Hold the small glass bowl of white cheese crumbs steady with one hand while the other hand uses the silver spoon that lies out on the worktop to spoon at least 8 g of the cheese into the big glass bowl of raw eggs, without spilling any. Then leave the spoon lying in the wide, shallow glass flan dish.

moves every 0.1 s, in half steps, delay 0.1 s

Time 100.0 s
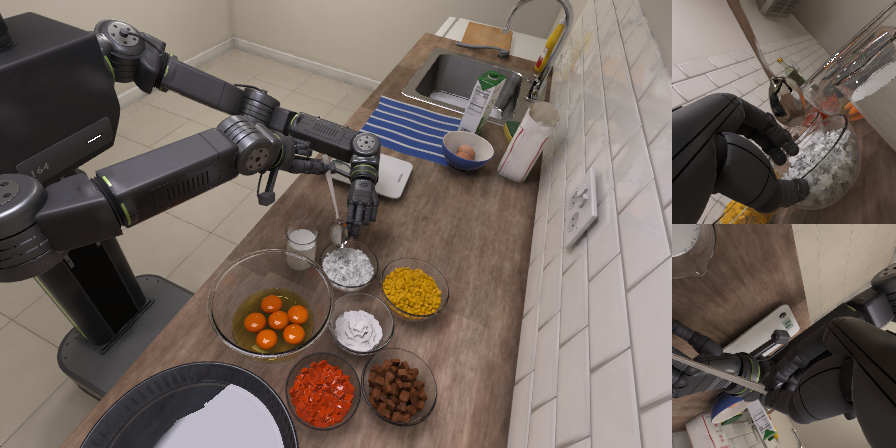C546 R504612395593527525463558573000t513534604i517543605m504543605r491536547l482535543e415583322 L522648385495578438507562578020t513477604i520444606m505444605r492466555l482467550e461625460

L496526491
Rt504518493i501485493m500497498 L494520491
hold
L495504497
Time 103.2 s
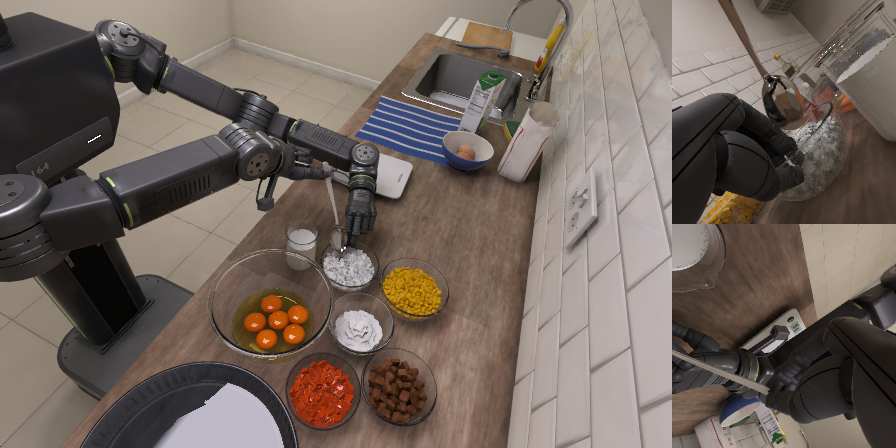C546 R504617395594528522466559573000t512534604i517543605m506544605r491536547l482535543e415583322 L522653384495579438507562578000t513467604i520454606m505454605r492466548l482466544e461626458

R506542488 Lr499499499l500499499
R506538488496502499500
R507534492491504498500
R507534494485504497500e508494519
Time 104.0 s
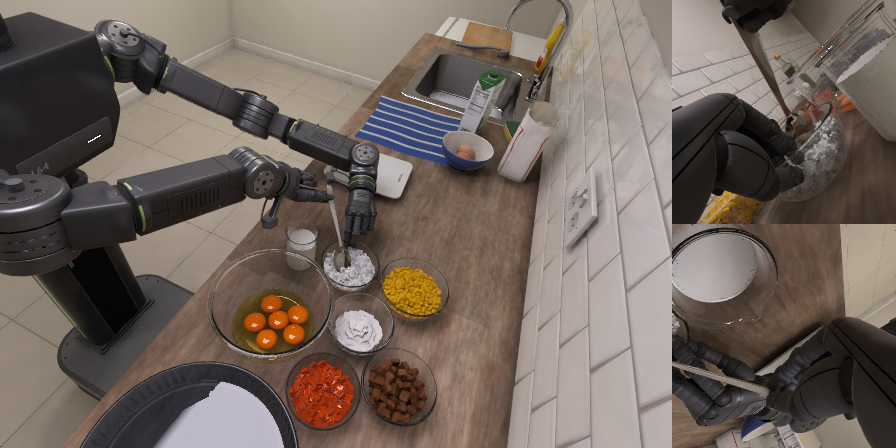C546 R507631393595528514470568567000t511534604i517542605m505544605r491536547l482535543e417585327 L522653384495579438507562578000t513467604i520454606m505454605r491465547l482465543e461626458

R503534503472502494500
R501534504472500494500
R499534504470500492500e511504532
R499532504470500492500e510514528
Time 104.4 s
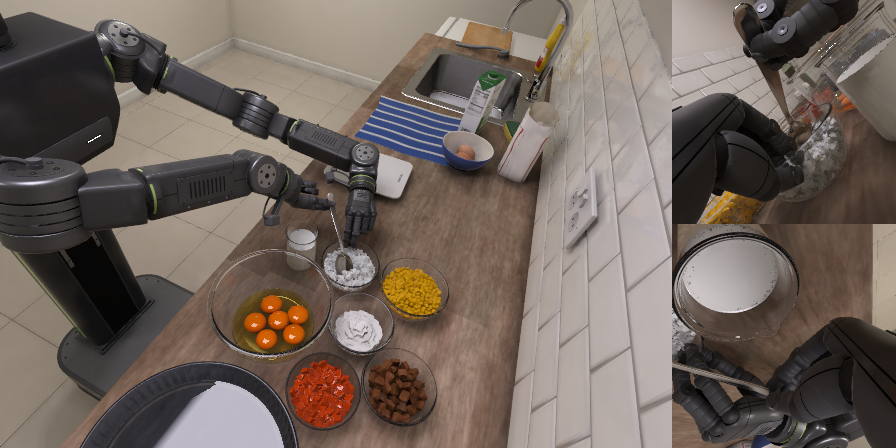C546 R508637393596526510473579555000t511534604i517542605m505545606r491536547l482535543e419583332 L522653384495579438507562578000t513467604i520454606m505454605r491465547l482465543e461626458

R497528507471500490500e509526523
R495526507471500490500e509530521
R494524510471502488500i499489495m499493496e509534523
R494520510473502488500e509538521
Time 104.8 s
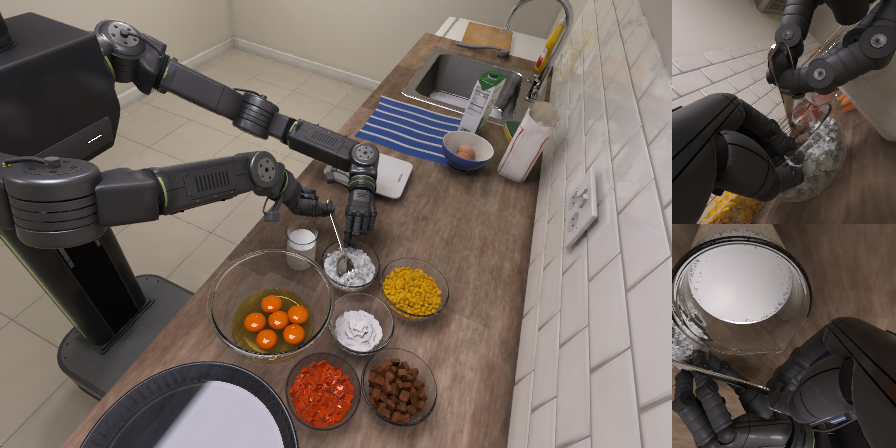C546 R509641395597523506477588541000t511534604i517542605m505544605r491536547l482535543e421587336 L522653384495579438507562578000t513467604i520454606m505454605r491465547l482465543e461626458

R495518513472502486500e509542523
R493514516474502483500e507544521 Lt500490496i498507497m500504498r500499500e503498493
R493512516474504483500i500487494m501495497e505546523
R492510518473504481500e503546524
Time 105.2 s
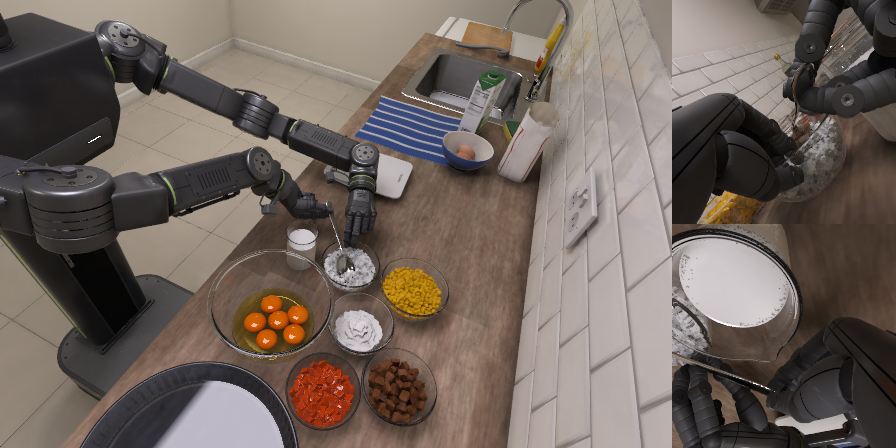C546 R508644397599515502485595528000t511534604i517543605m504544605r491536547l482535543e422593339 L522653384495579438507562578001t513467604i520454606m505454605r491464547l482465543e461626458

R492506518471502482500i500488495e504542528
R491504516469500482500t503518492i498491496m499494497e501540524
R489502517467500483500i496493497m499494497e499538525
R489502513467500483500i495495498e499540525
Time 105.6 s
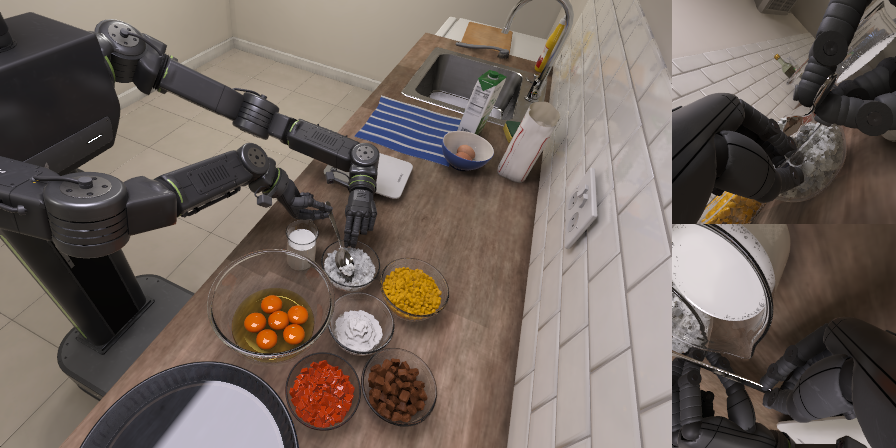C546 R508645399600507499493599514000t514533605i523542605m505544605r491536547l482535543e422598342 L522653384495579438507562578001t513467604i520454605m505454605r491464547l482465543e461626458

R492494510467500483500i496492497m500495498e499532525
R493488506466498485500t500517493i496488495m500496499e498528519
R498478498466500487500e500518518
R498472492466500487500e499518513
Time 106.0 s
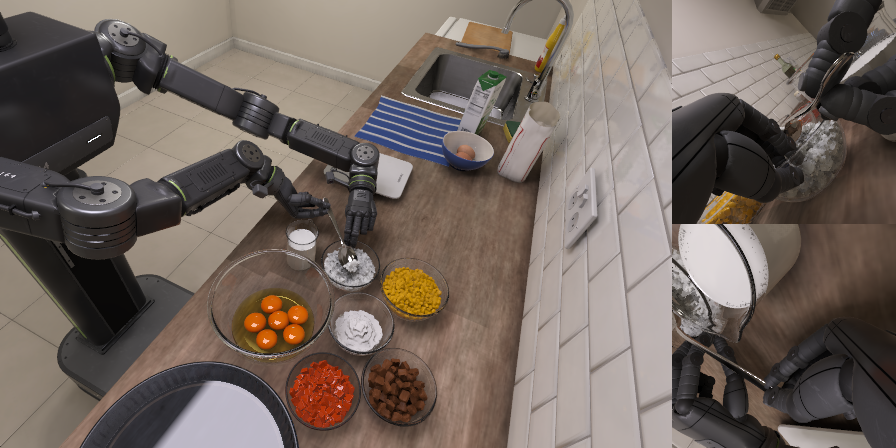C546 R507644401600498500502600494000t514534604i519545606m504543605r491536547l482535543e422604346 L522653384495579438507562578001t513467604i520454605m505454605r491464547l482465543e461626458

R498472492471500490500i497486494m500497498e498516509
R498476492478500493500e500512508
R497484495487500495500
Rt500517493i499484493m500498499
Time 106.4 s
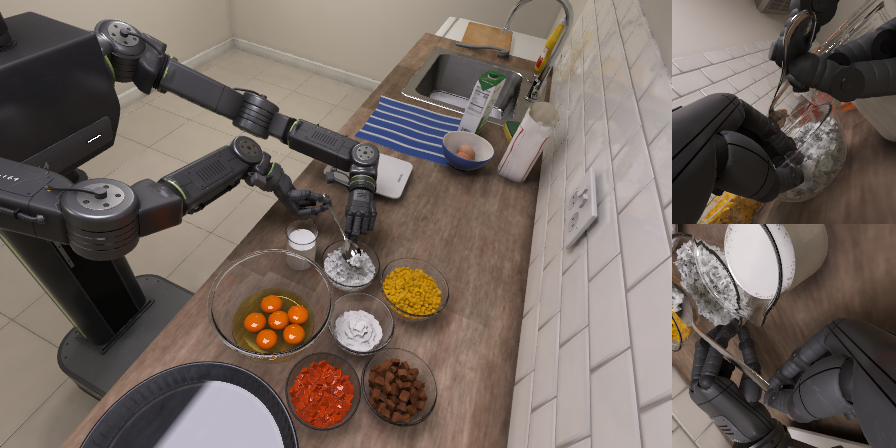C546 R507640400600493500507598480000t514534604i516545606m504542604r491536547l482535543e422606347 L522653384495579438507562578001t513467604i520454605m505454605r491464547l482465543e461626458

hold
hold
Rt499517493i497488495
Ri497491496m500496498
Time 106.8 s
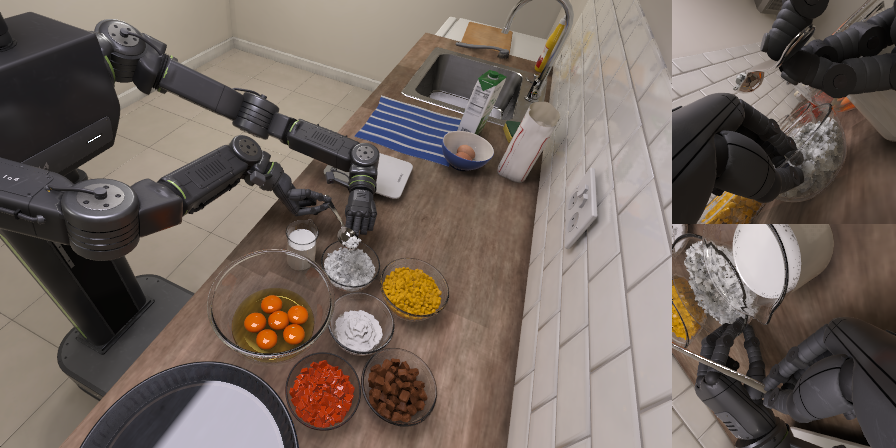C546 R507639400600492500508598479000t514534605i521543606m504543605r491536547l482535543e422606347 L522653384495579438507562578001t513467604i520454605m505454605r491464547l482465543e461626458

hold
hold
hold
hold
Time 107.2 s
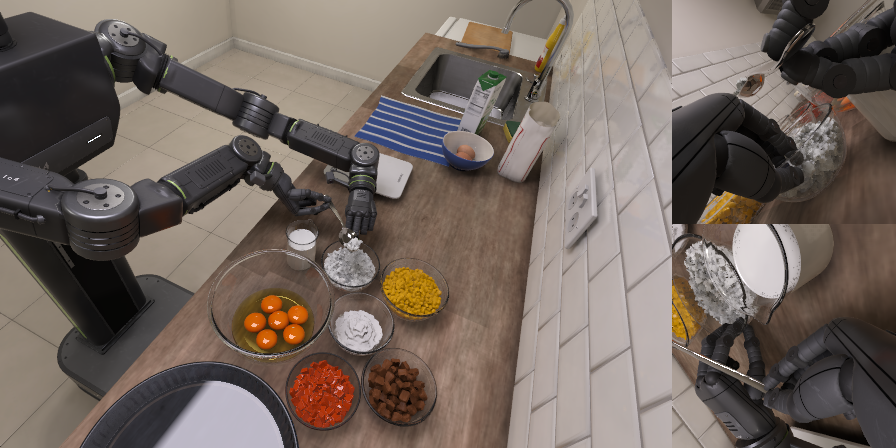C546 R507639400600492500508598479000t514534605i521543606m505543605r491536547l482535543e422606347 L522653384495579438507562578001t513467604i520454605m505454605r491464547l482465543e461626458

hold
Ri496489495
hold
hold
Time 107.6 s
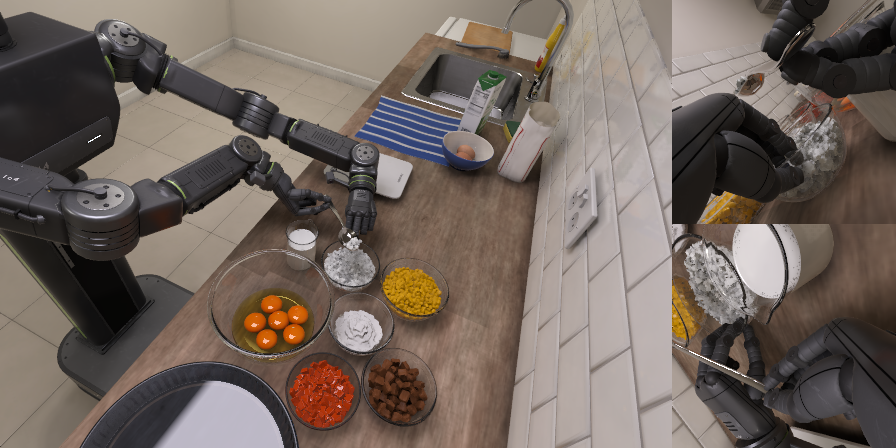C546 R507639400600492500508598479000t513534605i521543605m505543605r491536547l482535543e422606347 L522653384495579438507562578001t513467604i520454605m505454605r491464547l482465543e461626458

R498494498
R498488498498500498500
R497474497
R496460493
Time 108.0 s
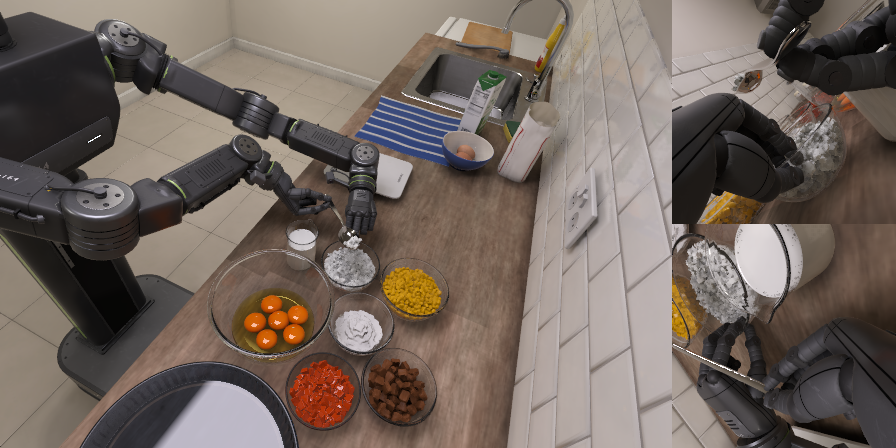C546 R507638400600492501508597479000t513534605i521543605m505543605r491536547l482535543e422605347 L522653384495579438507562578001t513467604i520454605m505454605r491464547l482465543e461626458

R491450488496502499500
R485448481
R474456473
R463466461
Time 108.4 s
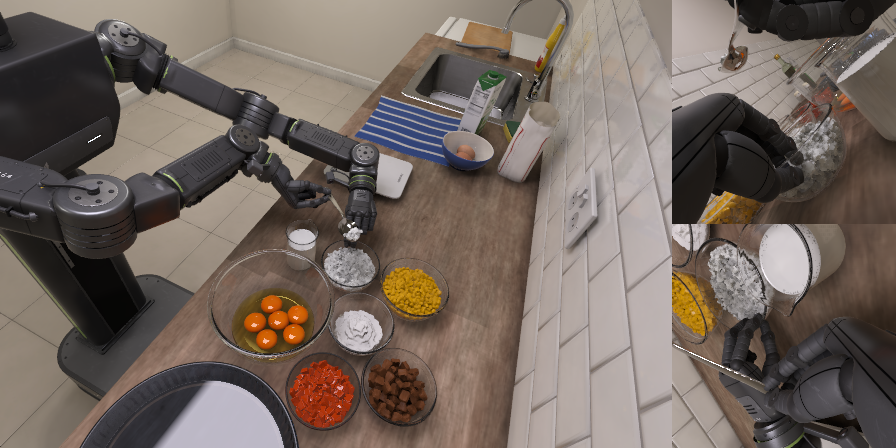C546 R506631397600492500508597477000t513534605i521543605m505543605r491536547l482535543e422601343 L522653384495579438507562578001t513467604i520454605m505454605r491464547l482465543e461626458

R448480452500502500500
R441486446e483474432
R436492443e484454438
R436494441502504500500e483432440 Le505496493
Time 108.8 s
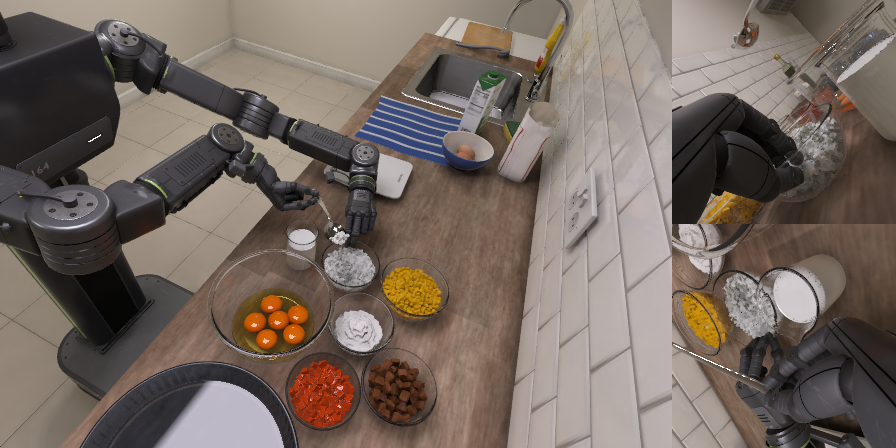C546 R497628389600492500508597477000t513534605i521543605m505543605r491536547l482535543e420597333 L522653384495579438507562578001t513467604i520454605m505454605r491464547l482465543e461625458

R436494441502504502500e480428445
R438494442507504503500e476432448
R446492449513502505500e472438449
R454492457522502507500e470456447
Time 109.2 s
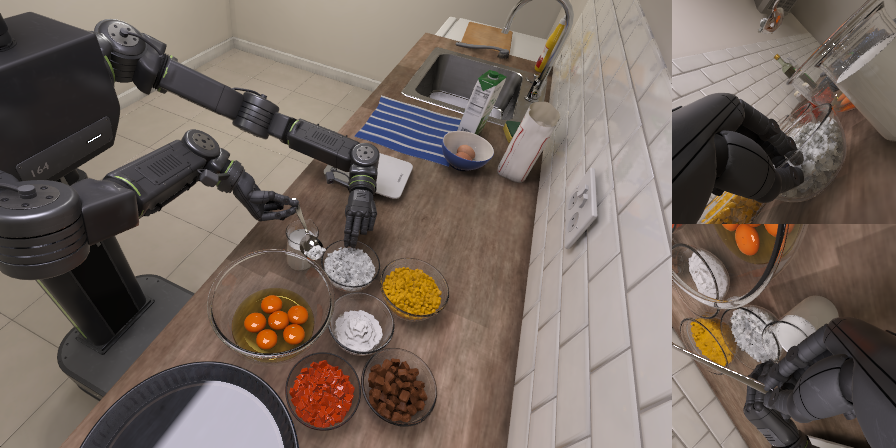C546 R488627381600493498507598480000t513534605i521543605m505543605r491536547l482535543e416586324 L522653384495579438507562578001t513467604i520454605m505454605r491464547l482465543e461626458

R462490467533502509500e467474446
R470488476539502512500i496488495e468482450
R475486479546502514500e466494448
R479482478548502514500e461496443
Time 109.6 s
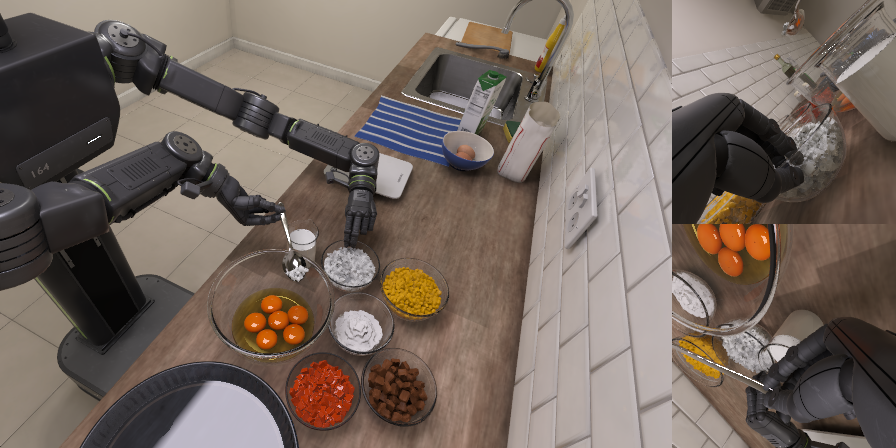C546 R483626376600499496501600500000t513533605i523541605m505544605r491536547l482535543e411582316 L522653384495579438507562578001t513467604i520454605m505454605r491464547l482465543e461626458

R480478476550502513500t501518492i494491495
R483474471548500514500
R484470467548500514500
R486466464548500514500i495488495m500495497
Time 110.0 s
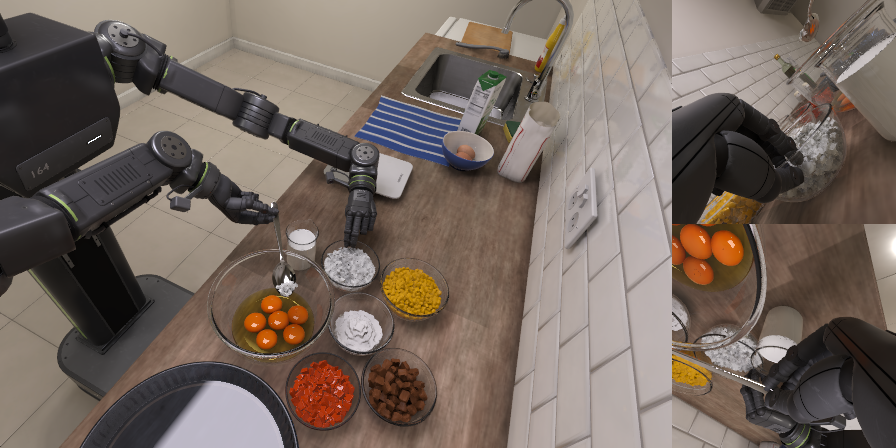C546 R481623372600509496493596526000t513534604i521543605m505544605r491536547l482535543e404583306 L522653384495579438507562578001t513467604i520454605m505454605r491464547l482465543e461626458

R488466464550500513500
R491466461550502513500t502516493i497486493
R497466460550502513500i499484492m500496498e449506456
R501466459550502511500m500498499e452506461
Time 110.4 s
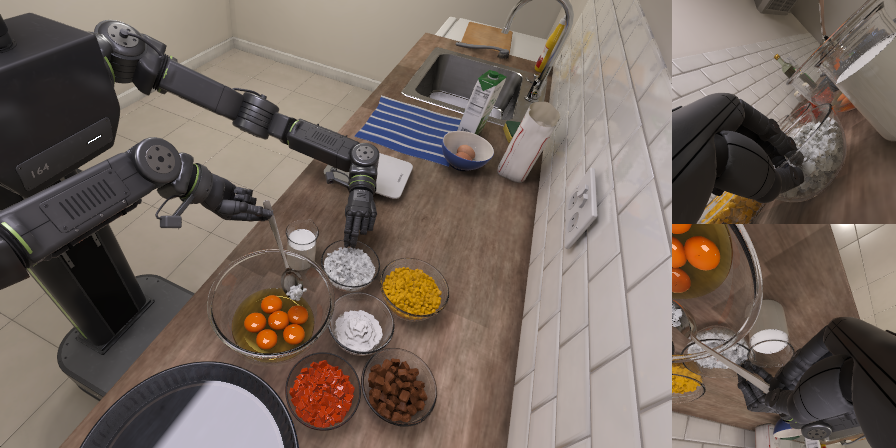C546 R479618366598517499486584552000t513534604i516544605m505542604r491536547l482535543e395584298 L522653384495579438507562578001t513467604i520454605m505454605r491464547l482465543e461626458

R505466460550500511500e458506468
R507468457550500511500t501518493i497487494
R511470457550500511500
R510472455550500511500i496489495m500496498
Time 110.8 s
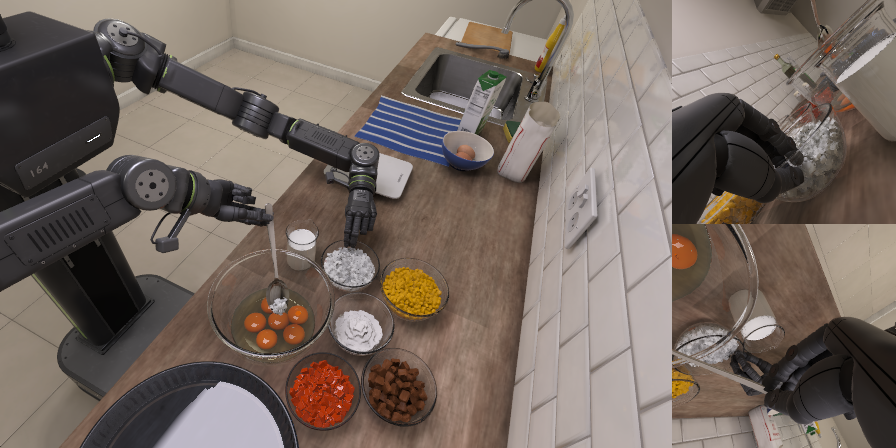C546 R481613360597524505480566573000t512533605i522540604m505545605r491536547l482535543e389585293 L521653384495579438507562578001t513467604i520454605m505454605r491464547l482465543e461625458

R512474452550502511500i495492496m500494497
R511478448548502514500
R511482446548500514500
R513484446550500513500
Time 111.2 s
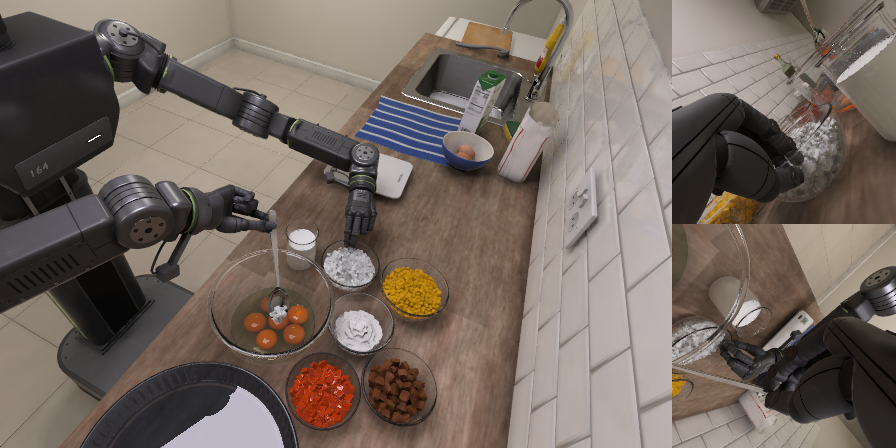C546 R483610352595529511477543587000t512533605i522541605m506545605r491536547l482535543e384591290 L521653384495579438507562578001t513467604i520454605m505454605r491464547l482465543e461625458

R511486446550500511500t503518492i495490495
R511486446547502510500
R508488453541500509500
R507490466532500507500
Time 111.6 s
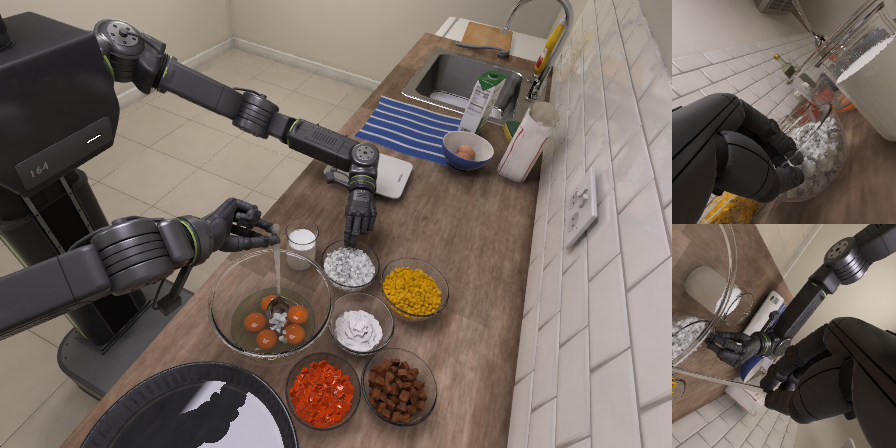C546 R485608344593531518475520595000t512533604i522540604m506545605r491536547l482535543e382597289 L521653384495579438507562578001t513467604i520454605m505454605r491464547l482465543e461625458

R503494479522500505500
Rt504518493m499493497
hold
hold
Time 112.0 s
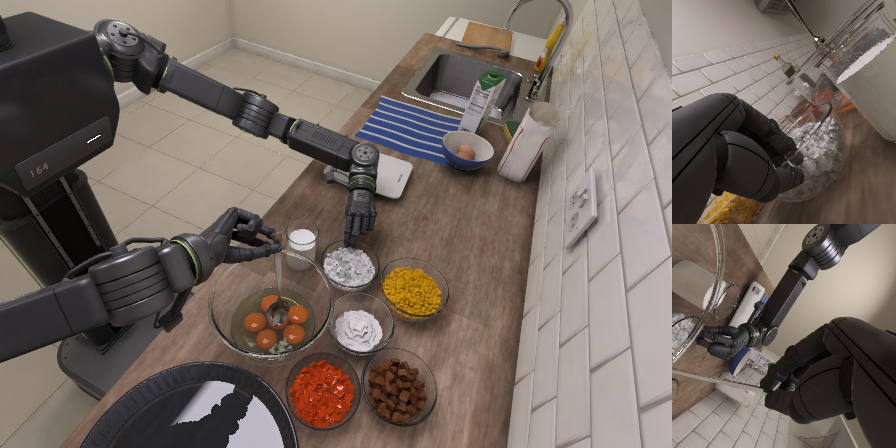C546 R486607341592532522475507597000t513533604i522540604m506545605r491536547l482535543e382602290 L521653384495579438507562578001t513467604i520454605m505454605r491464547l482465543e461625458

hold
hold
R498498500t505519492i494490495
R498498502
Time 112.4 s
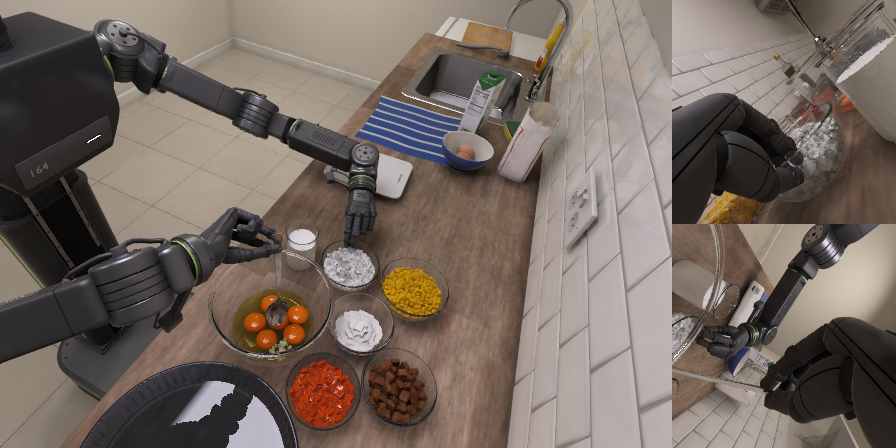C546 R486607341592532522475507597000t513533605i522540604m506545605r491536547l482535543e382602290 L521653384495579438507562578001t513467604i520454605m505454605r491464547l482465543e461625458

hold
hold
hold
R498494511496500499500
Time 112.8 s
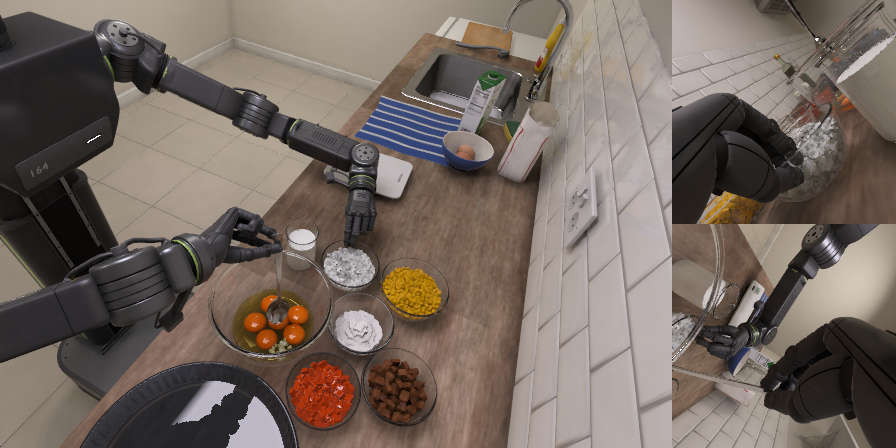C546 R486607341592532522475507597000t513533605i522541604m506545605r491536547l482535543e382602290 L521653384495579438507562578001t513467604i520454605m505454605r491464547l482465543e461625458

R497486521493500495500
R497472542484502493500
R497458560479502490500t506519492i494489494
R499446576473502488500
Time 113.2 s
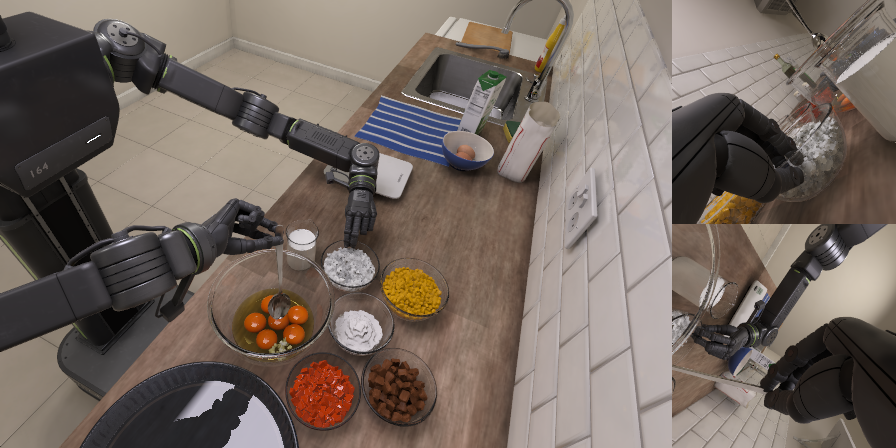C546 R486604346593530519476514596000t513533605i522541605m506545605r491536547l482535543e384598290 L521653384495579439507562578001t513467604i520454605m505454605r491464547l482465543e461625458

R501444586470502486500
R506450591470502486500
R515464595472500486500
R526480597475498489500
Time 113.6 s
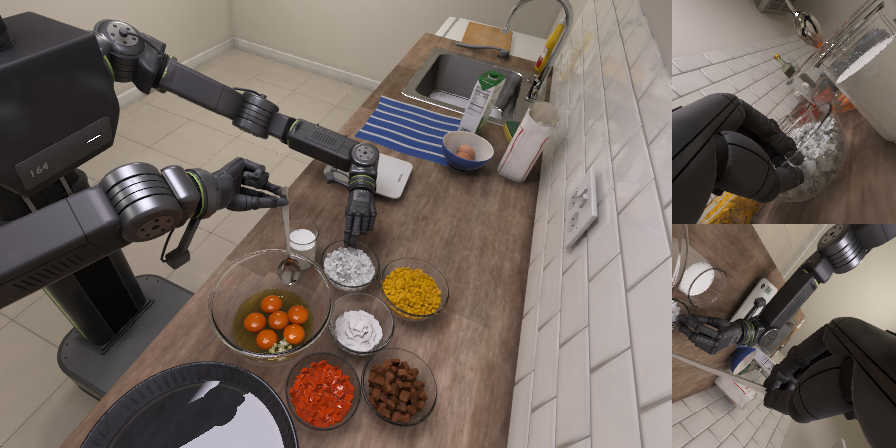C546 R488597359596526513479531593000t513533605i520542605m506544605r491536547l482535543e390586293 L521653384495579438507562578001t513467604i520454605m505454605r491464547l482465543e461625458

R535496601477496491500
R541506601480496492500
R543510603480496492500
R543514601482496494500
